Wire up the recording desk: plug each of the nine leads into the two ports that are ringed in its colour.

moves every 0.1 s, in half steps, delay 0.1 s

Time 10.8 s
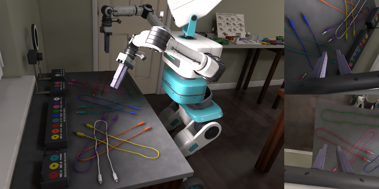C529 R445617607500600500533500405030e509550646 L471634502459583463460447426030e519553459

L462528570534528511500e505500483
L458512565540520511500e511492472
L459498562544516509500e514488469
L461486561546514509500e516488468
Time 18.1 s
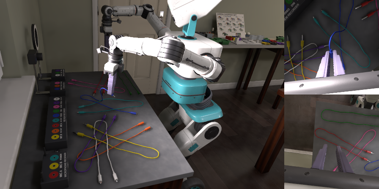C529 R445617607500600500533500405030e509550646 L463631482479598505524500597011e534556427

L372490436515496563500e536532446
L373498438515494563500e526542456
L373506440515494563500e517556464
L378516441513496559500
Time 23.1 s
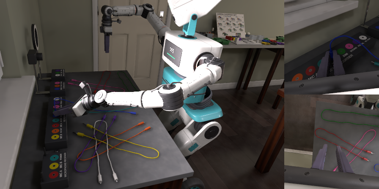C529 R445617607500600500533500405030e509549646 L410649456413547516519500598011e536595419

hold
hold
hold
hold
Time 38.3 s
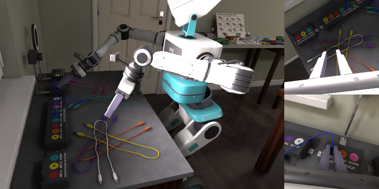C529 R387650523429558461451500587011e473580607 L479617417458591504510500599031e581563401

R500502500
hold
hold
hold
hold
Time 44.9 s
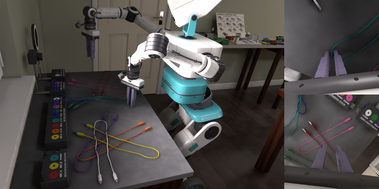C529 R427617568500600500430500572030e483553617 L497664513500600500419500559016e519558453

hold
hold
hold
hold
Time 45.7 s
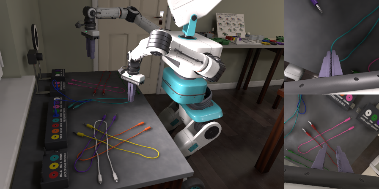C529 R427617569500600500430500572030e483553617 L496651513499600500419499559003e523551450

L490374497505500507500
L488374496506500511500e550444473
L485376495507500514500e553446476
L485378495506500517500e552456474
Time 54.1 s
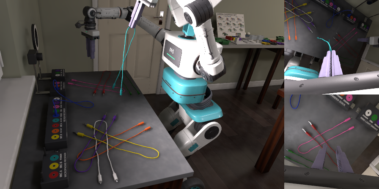C529 R427617569500600500430500572030e483553617 L491553513471594515428468562003e551522449

L522500530498526501500
L526500535498532501500
L529500538496536500500
L529500538494538500500
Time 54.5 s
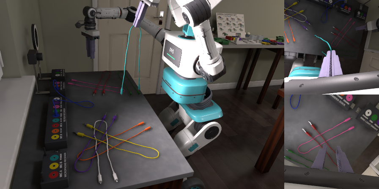C529 R427617568500600500430500572030e483553617 L497553521475595519445470578003e549522450

L528500535492540503500
L528502530491540503500e497496516
L528512524489540504500
L525528516489540504500
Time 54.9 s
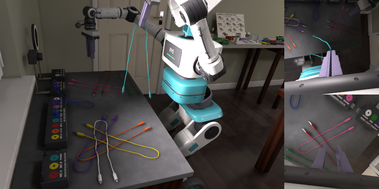C529 R427617569500600500430500572030e483553617 L503554528478596519472475593003e548522454

L520552503491540503500
L516574490490538502500
L509590473488534502500
L503598461486530503500
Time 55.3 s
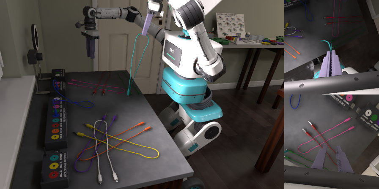C529 R427617569500600500430500572030e483553617 L507569526481597517501483599003e544528447

L497590446485526501500
L491574431487522499500
L486556416487514499500
L481540403487508500500
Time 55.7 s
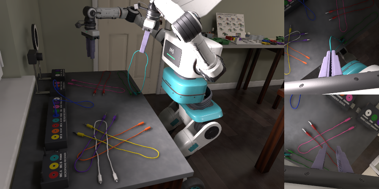C529 R426617568500600500430500572030e483553617 L505586511483598510518493598003e542537435

L480528392487502500500
L477522387487500500500e534528443
L476518383487498500500e539526445
L477514380489498500500
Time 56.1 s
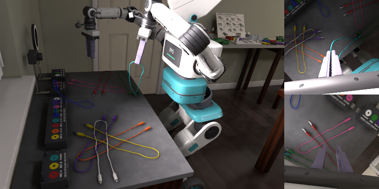C529 R427617569500600500430500572030e483553617 L500592486483598502519501598003e549544422

L478518382489498500500
L477526385489498500500
L476540389491498499500
L478556393494498496500
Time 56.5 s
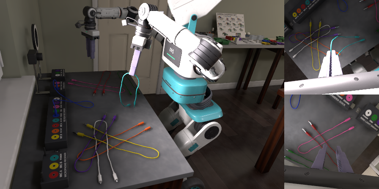C529 R427617569500600500430500572030e483553617 L495598460484599495518508598003e557553412

L480574401495500493500
L481586407497500492500e523542475
L483594413501500491500
R500500500 L485598418503500490500
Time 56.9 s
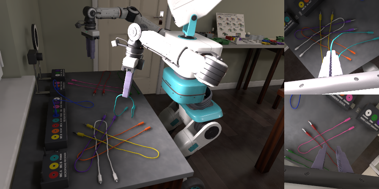C529 R427617569500600500430500572030e483553617 L491617439490599495518507598003e562563406

L484602423505500490500
L484604427505500490500
L485606431504500492500
L487604435502500495500
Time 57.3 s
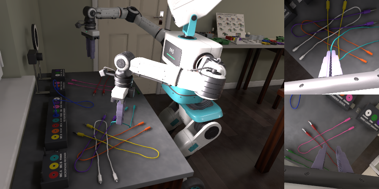C529 R427617568500600500430500572030e483553617 L488640422499600499519502598003e561574403

L488592445504500499500
L490578457502500499523e496526500
L493554470e498512501
L494532485
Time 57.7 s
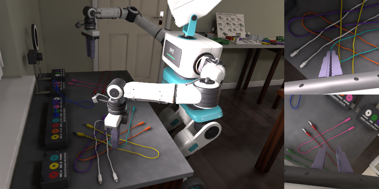C529 R427617568500600500430500572030e483553617 L486658412501600501519499598011e560580403

L497514492
hold
hold
hold
hold
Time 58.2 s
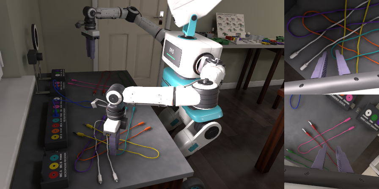C529 R427617568500600500430500572030e483553617 L486659411500600500519500598026e560581403

hold
L500482500500500500504
L501460502
L500442511500496500500
L501432527499488496500
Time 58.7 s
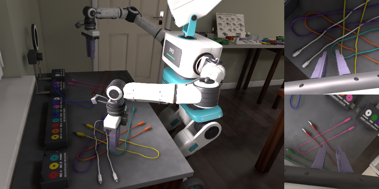C529 R427617568500600500430500572030e483553617 L486652412500600500517500598026e560578403

L504440563498470488500
L505454594499454481500
L504468609502446476500
L505480611504442475500e438480540
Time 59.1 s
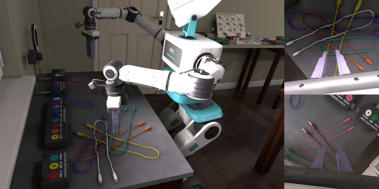C529 R427617569500600500430500572030e483553617 L487641430512599502487500599030e551573409

L507488611506440476500
L506492609509440478500
L506498609511442479500
L506502609514442480500
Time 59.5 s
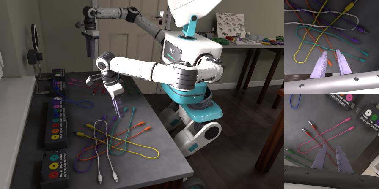C529 R427617568500600500430500572030e483553617 L488639455526595516445501583030e540572416

L506506609517442483500
L506510609518442485500
L507516611520440486500
L505524611521442488500
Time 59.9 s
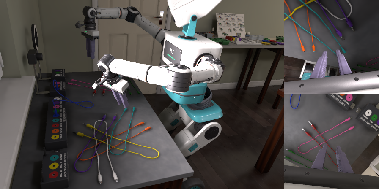C529 R427617568500600500430500572030e483553617 L489641479524588540414501551030e539576416

L504532597519452493500
L505540577516462496500e509520490
L503540548510478498500e501518497
L499534522504492500500
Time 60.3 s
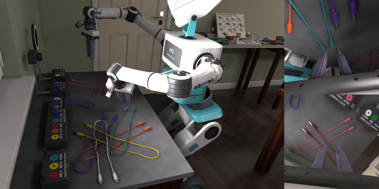C529 R427617568500600500430500572030e483553617 L490649496515582555403501525030e540581415

L500520506
L500506500
L499500498500500500500
hold
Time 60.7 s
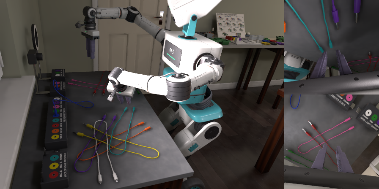C529 R427617569500600500430500572030e483553617 L490652497514582556403500524030e539583415

L500504500
L501518504
L500534506
L500542504500502500500
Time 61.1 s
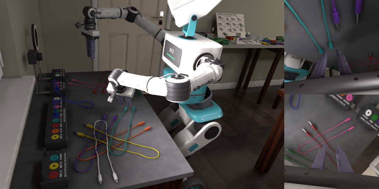C529 R427617569500600500430500572030e483553617 L490655498514582556403500524030e539584416

L501542502
L500532500
L500520500
hold
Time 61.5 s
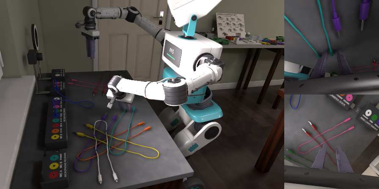C529 R427617568500600500430500572030e483553617 L490663498515582556403500525030e538588417

hold
L500502500500500500470
hold
hold
hold
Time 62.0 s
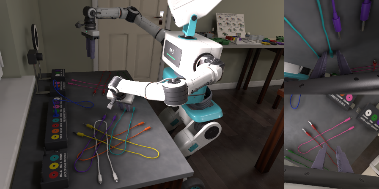C529 R427617568500600500430500572030e483553617 L490663498514582556403500525016e538588416

hold
hold
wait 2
L502484499
L500462500
